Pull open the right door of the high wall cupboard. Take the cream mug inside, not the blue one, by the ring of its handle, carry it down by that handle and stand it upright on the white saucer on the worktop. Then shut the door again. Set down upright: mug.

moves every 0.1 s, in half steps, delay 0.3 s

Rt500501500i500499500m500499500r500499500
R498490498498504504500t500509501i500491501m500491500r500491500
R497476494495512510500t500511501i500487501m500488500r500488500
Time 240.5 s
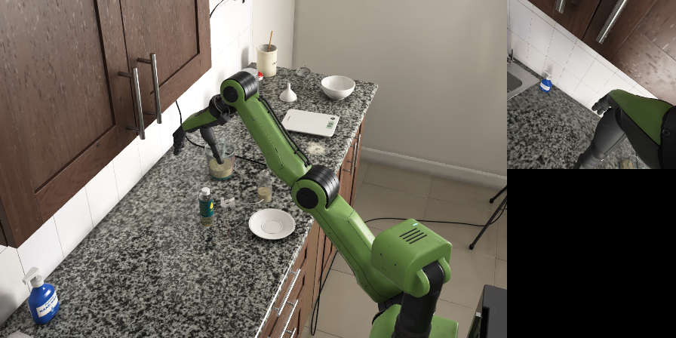C535 R467699542500600500407500537096t515488623i521606624m504606625r487607622e537699507

R497458490490522519500t500515501i500486501m500488500r500488500
R493444487488528525500t500513500i500488500m500488500r500488500
R491434487483532531500t500513500i500489500m500488500r500488500
R491430485481534534500t500513500i500489500m500488500r500488500
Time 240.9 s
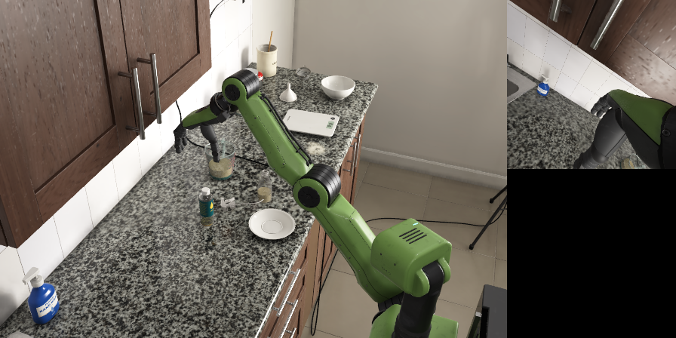C535 R467695541493600496411495545080t515499624i521593626m504595625r488595622e538698506

R491428485479534536500t500513500i500488500m500488500r500488500
R489432485478534538500t500510500i500488500m500488500r500488500
R487436485478532540500t500509500i500494500m500489500r500489500
R487444485478528540500t500502500i500495500m500495500r500495500
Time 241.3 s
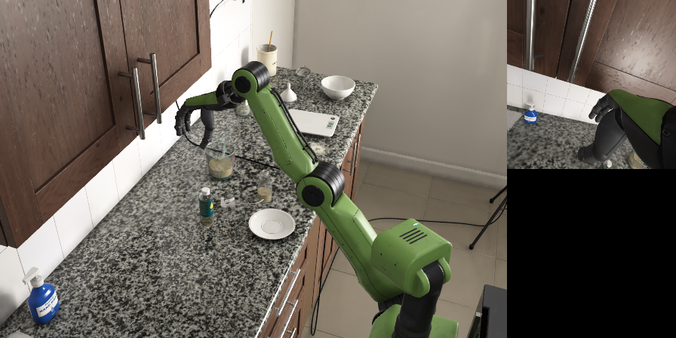C535 R464678537464592487429482568045t515517624i521577626m504579625r488579622e539695504

R490446483476526542500t500502500m500496500r500497500
R494450483476524542500i500497500m500499500
R496454484476520544500t501510498i500494499m500496499
R495458485476518546500t500503499i500498499m500499499
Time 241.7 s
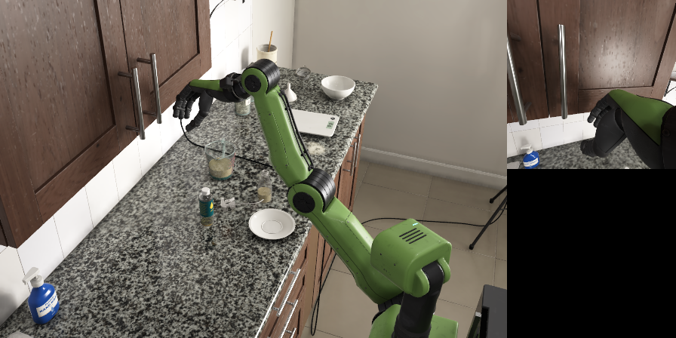C535 R461667534438577484449477583034t515522624i521570626m504571625r488571622e533701505

R495462485474516546500t500501500i500501500m499500500
R497464486474512546500t499497501m500501501
R500466484475510548500
R499468486475506548500
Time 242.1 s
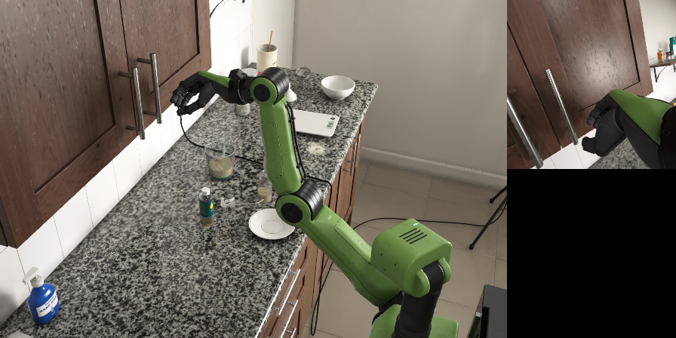C535 R459656531413546482470481594028t515526624i521568625m504569625r488570622e527710506

R499472490473504548500
R503472492473502548500
R505476492476498546500
R503478492478496542500
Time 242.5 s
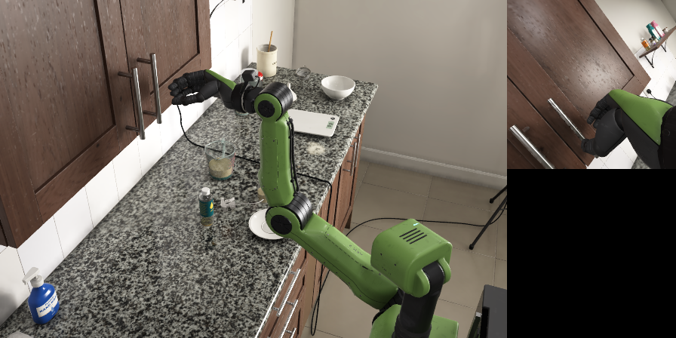C535 R459648529402509481480490597030t515525624i521569625m504569626r488570622e521719507

R502482496483496535500
R502488498488496525500
R502492498493498515500
hold
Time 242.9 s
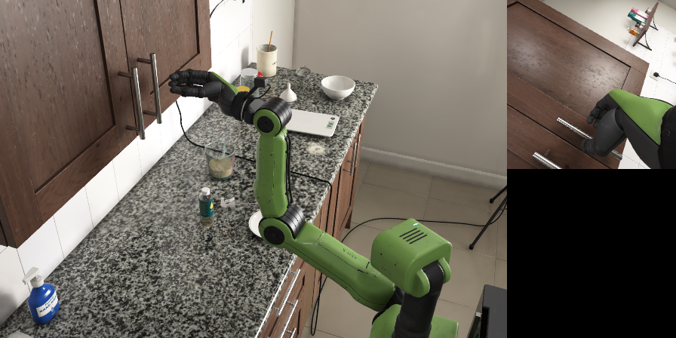C535 R459643528404481480479498598030t515525624i521569625m504569626r488570622e518727507

hold
hold
R496500500t500501500i500499500m500498500r500499500
R483500506t500504499i500498499m500498499r500498500
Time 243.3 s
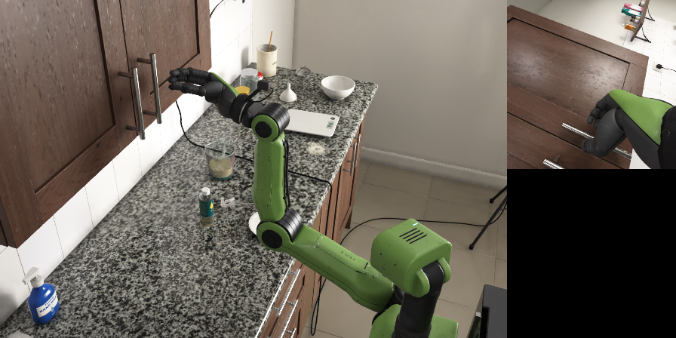C535 R460642527406474479478500598030t515525624i521569625m504569626r488570622e517729507

R467500509t501508498i500495499m500497499
R457498508500498500500t500501500i500499500m500499500
R456496502500498500500t500498501
R462492496500496500500m500501500
R468492495
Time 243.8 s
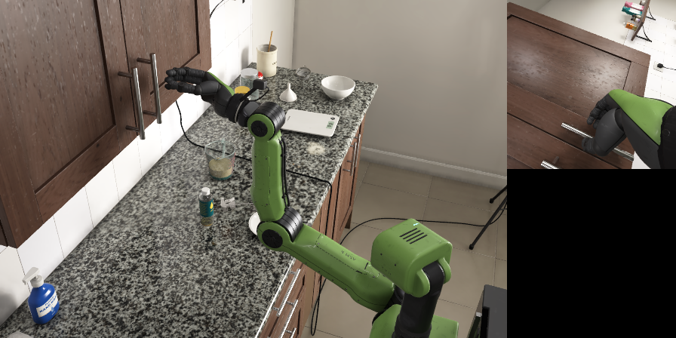C535 R454641529406474478478500597021t515530623i521566625m504566625r488568622e517727507

R482494498
hold
R500500500500500500500
Rt500505500i500496500m500497500r500496500
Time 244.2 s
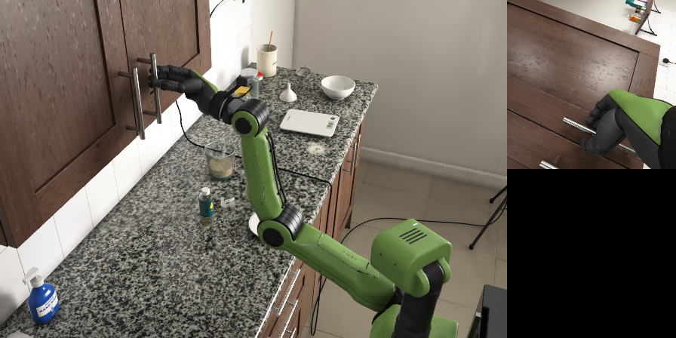C535 R447640528406474476476500597026t515526624i521567625m504567625r488568622e518724505

Rt500506500m500496500r500495500
Ri500495500m500496500r500495500
Rt500505500i500495500m500496500r500495500
Rt500504500i500495500m500496500r500495500
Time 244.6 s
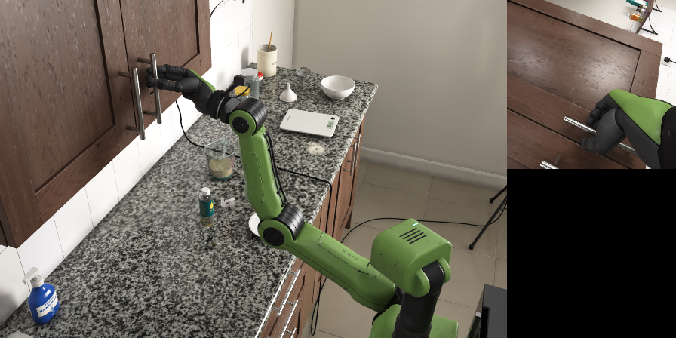C535 R447640528406474476476500597020t515530625i521564625m504565625r488565622e518724505

Rt500504500i500495500m500496500r500495500
Rt500503500i500496500m500496500r500496500
Rt500502499i500499500m500500501
Rt501507498i500497499m500499500r500496500
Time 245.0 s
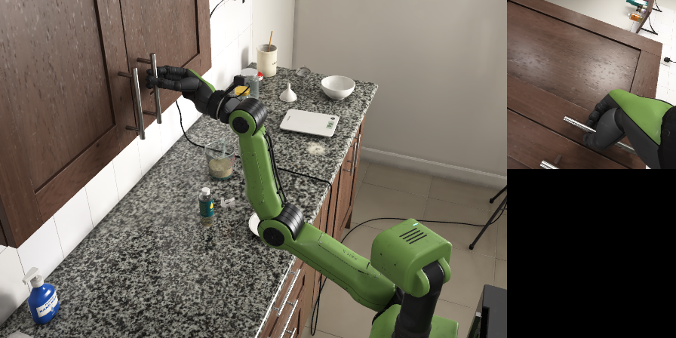C535 R447640528406474476476500597009t515535625i521558625m504560625r488558622e518724505

Rt501512496i500495498m500498499
R502500500t501514495i500493497m500497498
R516500498t501513495
R533500495t501512496i499493497m500498499r500499500
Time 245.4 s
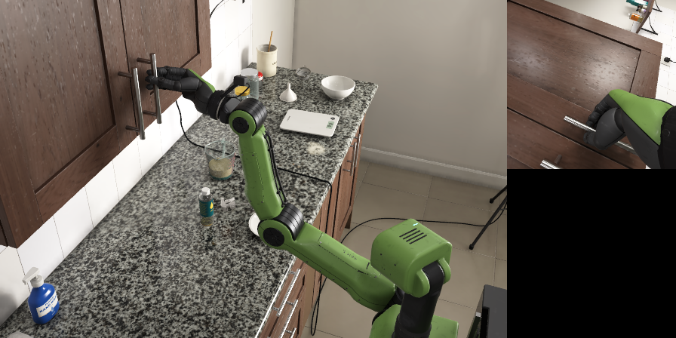C535 R447640528406474476475500597003t515539624i521556625m504558625r488554622e518724504

R557498493500502500500t501512496i499491497
R577498489500504500500
R597496491500506500500m500499500
R605496494500506500500t501510497r500499500
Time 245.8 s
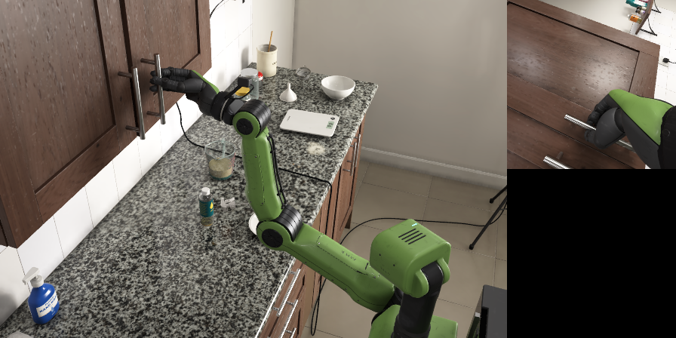C535 R452640526406475477476500597001t516541623i521557625m504556624r488553622e517726505

R606498500500508500500t501509497i499492497
R602500508500510500500i500496499
R599500513500510500500t500495502i500504502m500501502r500504500
R597500517500512500500
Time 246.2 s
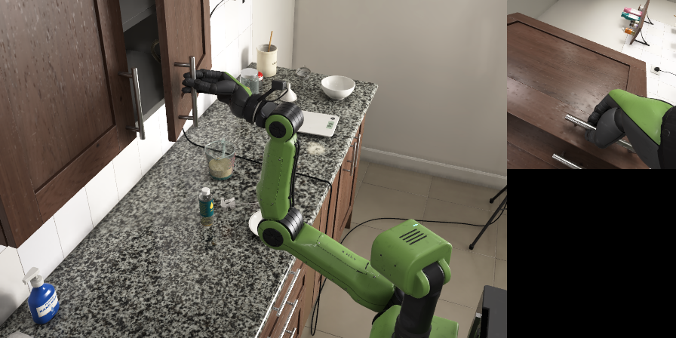C535 R475639525405474482481500598000t515542623i521552624m504555624r488553622e519727509

R596500521500514500500t500495501
R596500525500514500500t500497500
R596500529500516500500
R593498535500516498500t500501500
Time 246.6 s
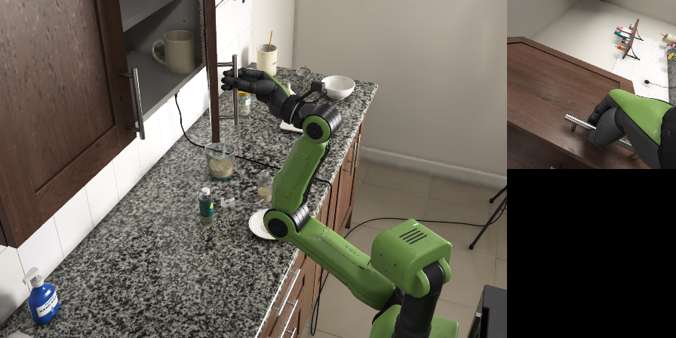C535 R496640529404474491490500600004t515537625i521556626m504556626r488556622e523724515

R589500540500518498500
R586500546500518500500
R583500552500520500500
R581500556500520500500
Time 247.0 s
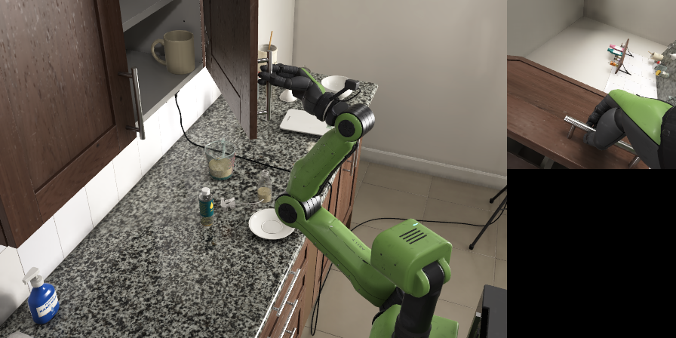C535 R513640536403474501501500600005t515536625i521556626m504556626r488557622e531720522

R577500559500520500500
R572500563500520500500
R566500565500520500500
R560500566500520500500
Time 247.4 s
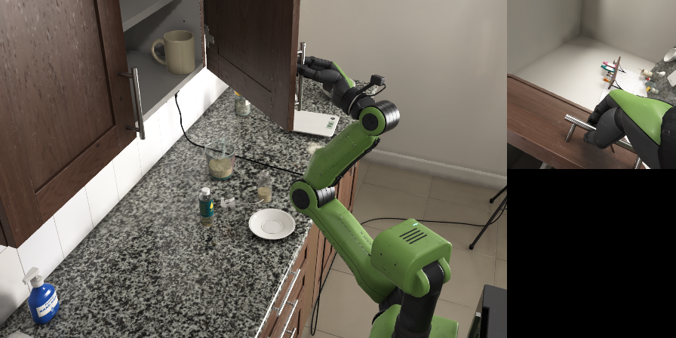C535 R530639548404474515515500599004t515537625i521556626m504556626r488557622e540718530

R552500561500518500500
R543502554500516500500
R534502547500512500500
R526502541500510500500
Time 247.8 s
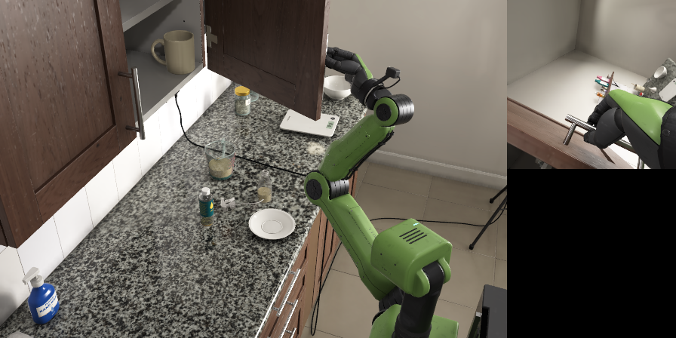C535 R544639563408474529530500596004t515537625i521556626m504556626r488557622e549719537

R519500530500508502500
R512500521500506500500
R507500513
hold
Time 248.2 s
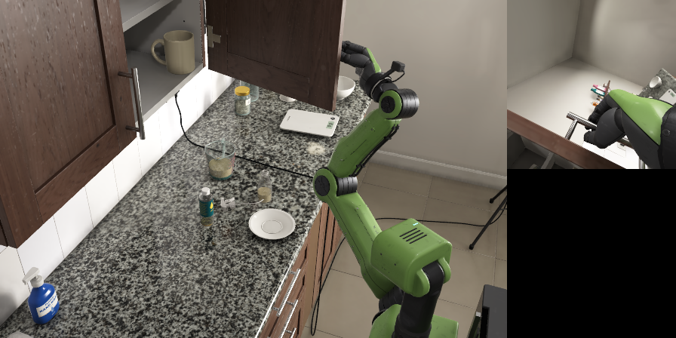C535 R549639570410474534536500593004t515537625i521556626m504556626r488557622e554720541

hold
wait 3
R498500498
hold
hold
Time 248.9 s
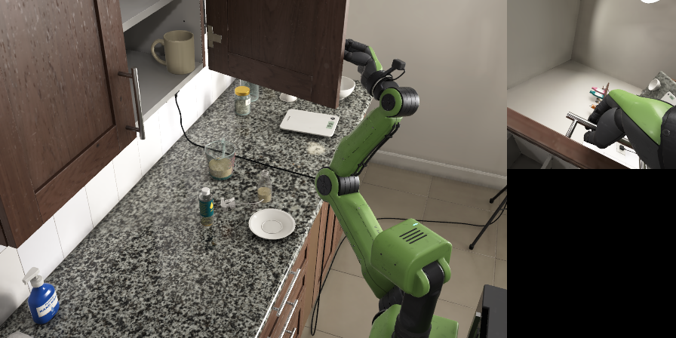C535 R549640572410475535537500593004t515537625i521556626m504556626r488557622e555720542

R500498498
hold
Rt500497500i500504500m500504500r500504500
R500500500500500502500t500492500i500509500m500509500r500509500
R502500498t500492500
R515504495500502502500
R529508489500504500500
R538510483500504500500
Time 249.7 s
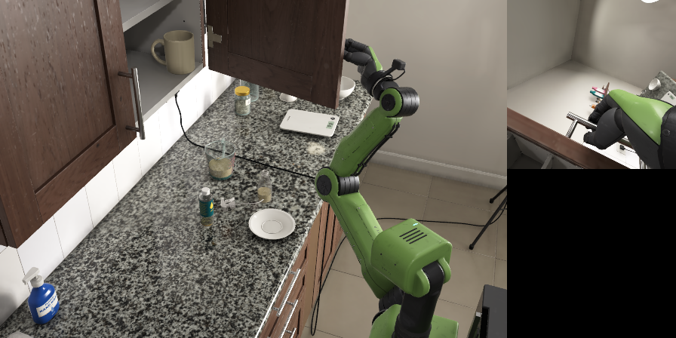C535 R550639572410474535537500593014t515533625i521561626m504562625r488562622e555720542

R538506479502504502500
R541500468506504505500
R541492452509502509500
R527488428515498513500
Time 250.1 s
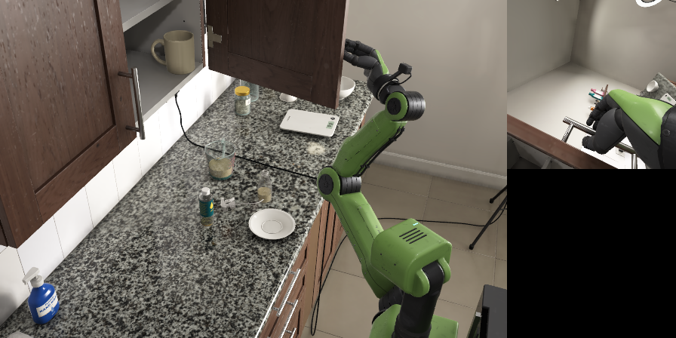C535 R556641570411473538539500592021t515529625i521565626m504565626r488566622e557720543

R502490412521496516500
R472498409521492516500
R452504417517486514500
R434510432511482507500
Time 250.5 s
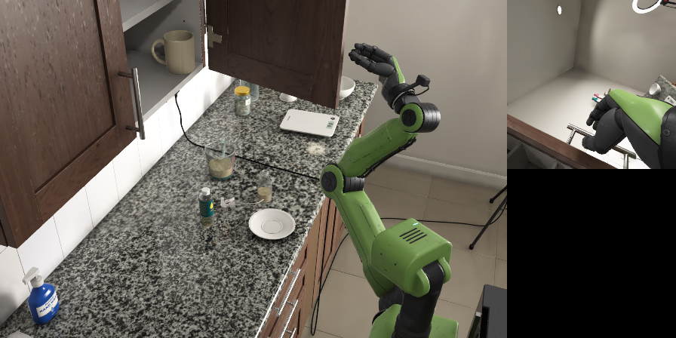C535 R563639555414461534539494592021t515529625i521565626m504565626r488566622e556718541

R425516445506482503500
R414524472496482498500
R411528502489484493500
R421526529483488490500
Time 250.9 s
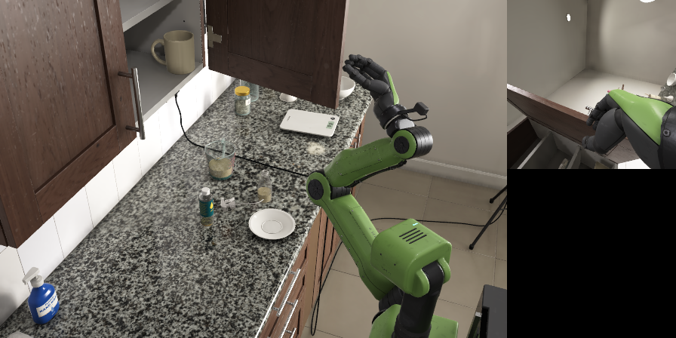C535 R552640541415453523531488594021t515529625i521565626m504565626r488566622e545723537

R440524543481494488500
R477518548485502489500
R512514547491510491500
R530512547497514492500
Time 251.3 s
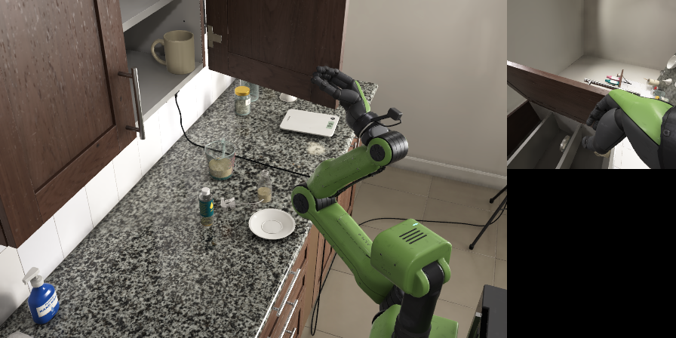C535 R534647544410460518521497598021t515529625i521565626m504565626r488566622e539729535

R532512549499516492500
R528512549497516492500
R524512544497514494500
R522510540499512494500
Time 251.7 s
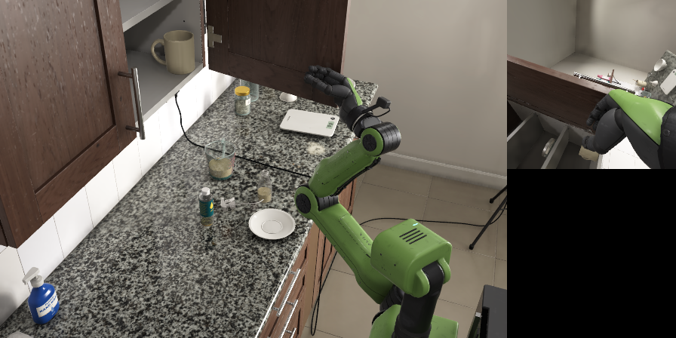C535 R537650553410466527528500596021t515529625i521565626m504565626r488566622e545731540

R519508538499512494500
R515508536497510494500
R511510531496508496500
R502512522496506496500
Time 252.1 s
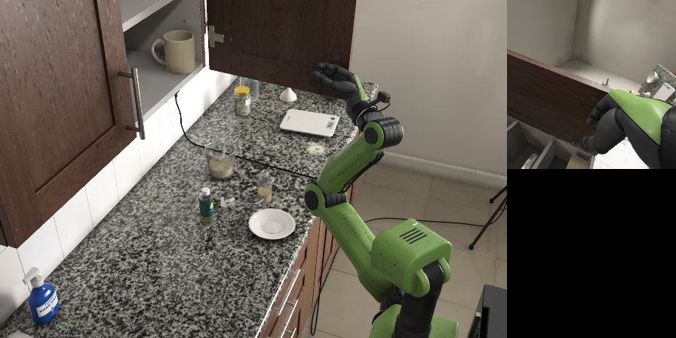C535 R542652563411471536538500593021t515529625i521565626m504565626r488566622e550733544

R487514513496502496500
R464522501495496493500
R444532493493492493500
R425544489491490491500
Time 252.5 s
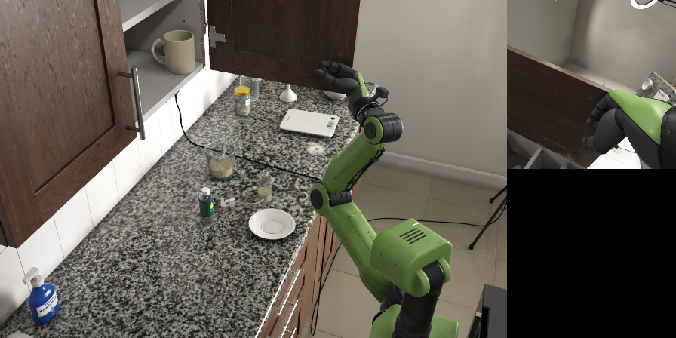C535 R543654569412476541542500591021t515529625i521565626m504565626r488566622e553735546

R412550492489488487500t500496500i500503500m500503500r500503500
R406554497485486487500t500493500i500506500m500506500r500506500
R405556501483486486500m500506500
R407556505483486484500
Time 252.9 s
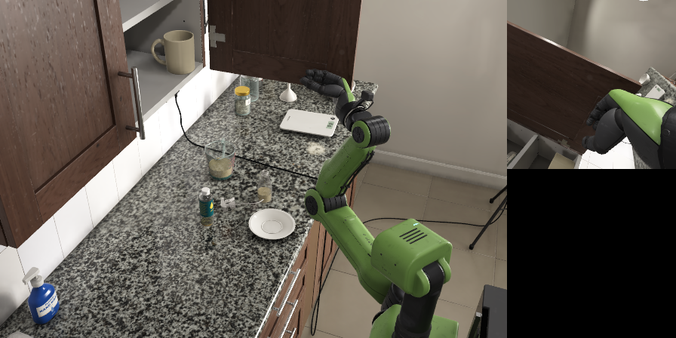C535 R528664567408485536535504593022t515528625i521565626m504565626r488566622e546741544

R407558507481488484500
R407558507481488484500
R409560505480488482500
R409560505478488482500
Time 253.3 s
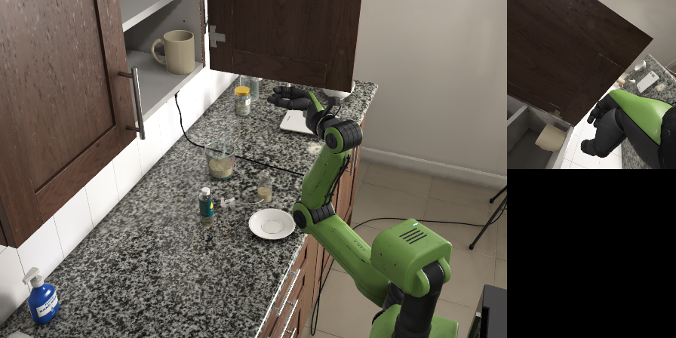C535 R508676568404499528527513595034t515522625i521571626m504571626r487571622e539747540

R411560504478488482500
R417558504478490482500
R429552503480490482500
R448540501485494487500
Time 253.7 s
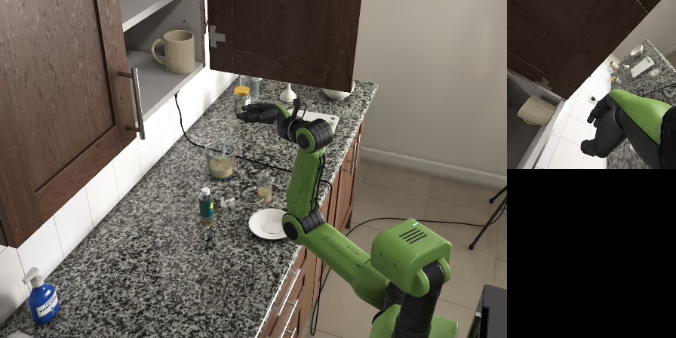C535 R491688569403513519522523595034t515522625i521571626m504571626r487571622e532751535

R464528499489496491500
R482514498
hold
R500500500500500500500
